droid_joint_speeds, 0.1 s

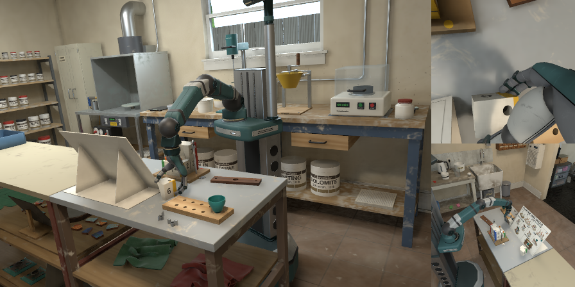R joints -30 63 52 65 -117, 648 299 865, 51 -33 -80, -67 44 -60, 75, tips 15 1 125, 24 92 125, 6 89 125. Torso joints 612. Base. Camera 1182 1421 1346, -55 -79 -26, -81 59 -8

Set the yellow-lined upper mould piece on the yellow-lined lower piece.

[-0.06, -0.22, 0.44, -0.22, 1.06, 0.37, 0.000, 0.000, 0.000, 0.000, 0.000, 0.000, 0.000, 0.000, 0.000, 0.000, 0.000, 0.000, 0.00]
